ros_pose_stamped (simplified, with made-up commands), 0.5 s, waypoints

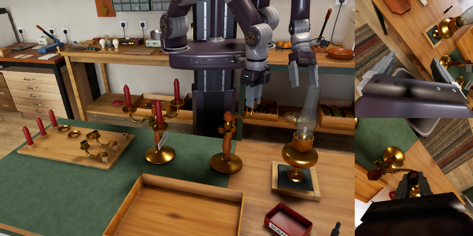R 421 100 226, 0 2 -100, -70 72 1, 26. L 301 314 235, 55 5 -83, 43 -87 24, 94. Base. Camera 1247 -93 633, -87 -8 -49, -6 100 -5
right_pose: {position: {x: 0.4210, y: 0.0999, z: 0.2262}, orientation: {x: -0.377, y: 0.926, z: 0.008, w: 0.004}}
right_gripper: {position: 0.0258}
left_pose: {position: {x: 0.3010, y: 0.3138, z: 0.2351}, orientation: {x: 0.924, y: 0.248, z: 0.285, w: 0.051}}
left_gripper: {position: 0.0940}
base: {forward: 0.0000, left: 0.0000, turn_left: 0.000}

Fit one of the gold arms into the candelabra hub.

right_pose: {position: {x: 0.4233, y: 0.0975, z: 0.2176}, orientation: {x: -0.393, y: 0.920, z: 0.004, w: 0.008}}
right_gripper: {position: 0.0165}
left_pose: {position: {x: 0.3008, y: 0.3136, z: 0.2352}, orientation: {x: 0.924, y: 0.248, z: 0.286, w: 0.050}}
base: {forward: 0.0000, left: -0.0001, turn_left: 0.000}
